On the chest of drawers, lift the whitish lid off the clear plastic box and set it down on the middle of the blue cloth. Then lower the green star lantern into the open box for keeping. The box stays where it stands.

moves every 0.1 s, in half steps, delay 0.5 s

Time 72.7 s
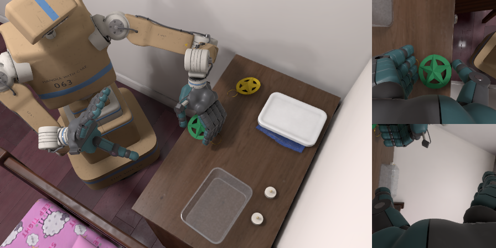C561 R438724366596472494475408528156t500376661i543621666m514621666r486621666l457621666e350814403 L496770392498591458416521550097t500563680i543440684m514440684r486440684l457440684e502765481

L498496501501500502500t500495500i500505500m500505500r500505500l500505500
Lt500494500i500505500m500505500r500505500l500505500
Lt500500501i500505500m500505500r500505500l500505500
Lt500498500i500501500m500501500r500501500l500501500
Lt500497500l500499500
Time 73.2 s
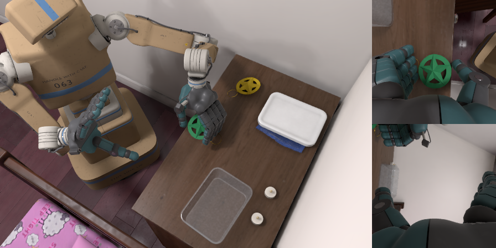C561 R438724366596472494475408528156t500376661i543621666m514621666r486621666l457621666e350814403 L496770392498591458416522550095t500562680i543441684m514441684r486441684l457441684e502765481

Lt500495500l500499500
hold
Li500501500m500501500r500501500l500501500
hold
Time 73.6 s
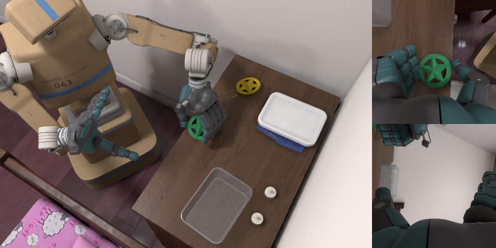C561 R438724366596472494475408528156t500376661i543621666m514621666r486621666l457621666e350814403 L496770392497591458416521550088t500559680i543446684m514446684r486446684l457446684e502765481

hold
L495496504
L493496504
L493496504
L493494504
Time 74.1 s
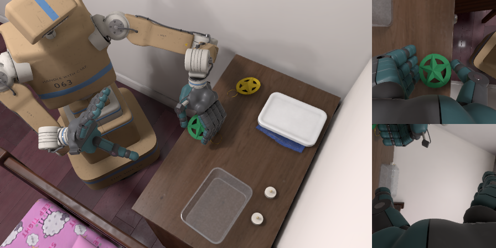C561 R438724366596472494475408528156t500376661i543621666m514621666r486621666l457621666e350814403 L496770392497591458416521550087t500558680i543445684m514445684r486445684l457445684e502765481

hold
hold
hold
L498494501
L499490498498498501500
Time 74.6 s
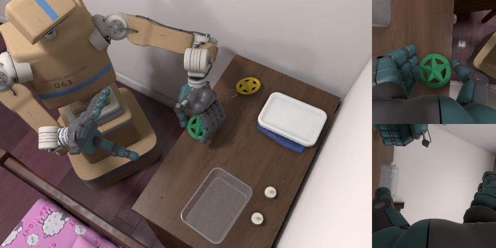C561 R438724366596472494475408528156t500376661i543621666m514621666r486621666l457621666e350814403 L495770392498591458416521550086t500557680i543445684m514445684r486445684l457445684e502765481

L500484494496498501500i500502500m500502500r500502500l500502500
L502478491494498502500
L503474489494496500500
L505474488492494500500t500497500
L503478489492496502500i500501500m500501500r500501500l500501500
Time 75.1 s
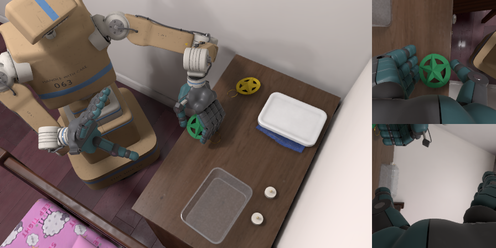C561 R438724366596472494475408528156t500376661i543621666m514621666r486621666l457621666e350814403 L495770392498591458416521550085t500557680i543446684m514446684r486446684l457445684e502765481

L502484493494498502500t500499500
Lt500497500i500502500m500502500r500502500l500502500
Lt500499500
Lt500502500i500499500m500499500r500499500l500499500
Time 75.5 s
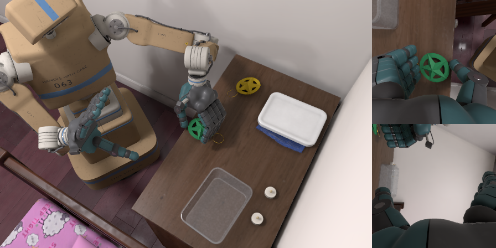C561 R438724366596472494475408528156t500376661i543621666m514621666r486621666l457621666e350814403 L496766390498589455415522548083t500556680i543447684m514447684r486447684l457447684e503763480

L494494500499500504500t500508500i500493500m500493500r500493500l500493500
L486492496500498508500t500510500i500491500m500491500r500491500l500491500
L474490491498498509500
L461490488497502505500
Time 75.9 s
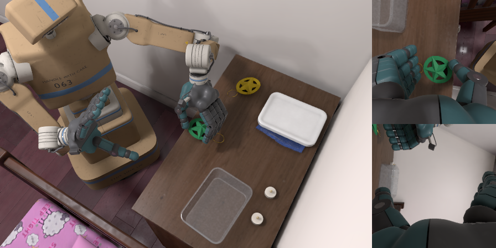C561 R438724366596472494475408528156t500376661i543621666m514621666r486621666l457621666e350814403 L497763388498587451414523545080t500554680i543448684m514448684r486448684l457448684e503762481

L454492486499504502500i500499500m500499500r500499500l500499500
L450496483499506502500
L454500486
L466504491501502502500
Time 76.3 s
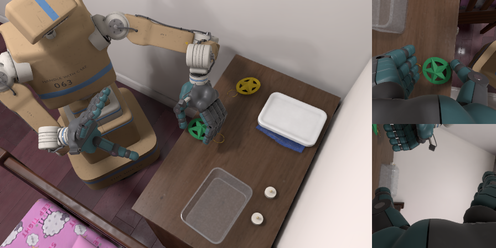C561 R438724367596472494475408528156t500376661i543621666m514621666r486621666l457621666e350814403 L495763387495587451412519544092t500560681i543442684m514442684r486442684l457442684e503762480

L480510495
L491516498502502499500
L498516501
L498512501
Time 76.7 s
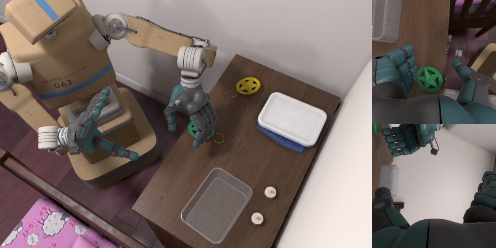C561 R438724366596472494475408528156t500376661i543621666m514621666r486621666l457621666e350814403 L485762384491586450413518547097t500563680i543440684m514440684r486440684l457440684e500766472

L496506501
hold
L499490502
L499480502
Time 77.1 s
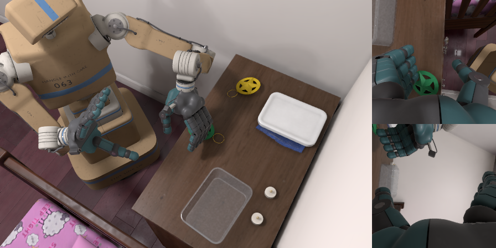C561 R438724366596472494475408528156t500376661i543621666m514621666r486621666l457621666e350814403 L483766383490587451414517548097t500563680i543440684m514440684r486440684l457440684e499769470

L509476510
L524476520
L542482532501500498500
L555490541505500496500
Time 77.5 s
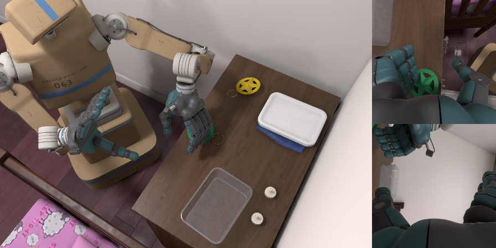C561 R438724366596472494475408528156t500376661i543621666m514621666r486621666l457621666e350814403 L482767383490587451414517548097t500563680i543440684m514440684r486440684l457440684e498770470

L553498539505500496500
L537506529506498498500
L519504515
L506500507501500498500
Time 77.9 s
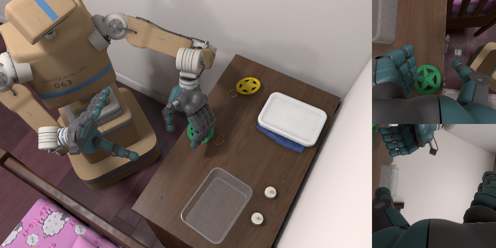C561 R438724366596472494475408528156t500376661i543621666m514621666r486621666l457621666e350814403 L486763385491587452414517548097t500563680i543440684m514440684r486440684l457440684e500766473

hold
hold
L495502505
L494508508
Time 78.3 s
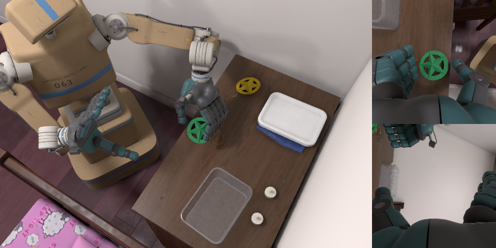C561 R438724367596472494475408528156t500376661i543621666m514621666r486621666l457621666e350814403 L497764392492589455414517548097t500563680i543440684m514440684r486440684l457440684e504760484

L495512505502500499500
L494514502
L491512496
L488506495
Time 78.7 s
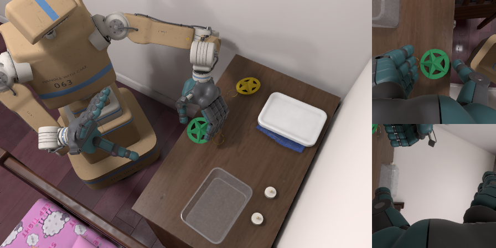C561 R438724366596472494475408528156t500376661i543621666m514621666r486621666l457621666e350814403 L497764393493589455414517548097t500563680i543440684m514440684r486440684l457440684e504759485

L491500490
L494496487498500499500
L491496484
L485498483497500497500
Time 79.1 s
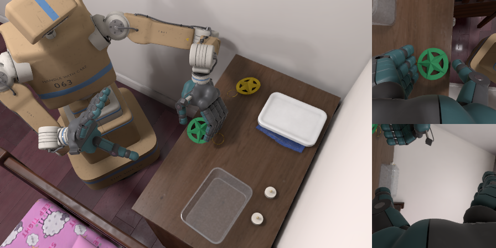C561 R438724366596472494475408528156t500376661i543621666m514621666r486621666l457621666e350814403 L496768393493590456414517548097t500563680i543440684m514440684r486440684l457440684e504761486

L480498487
L477496492497500497500
L485496498
L494498502499498498500
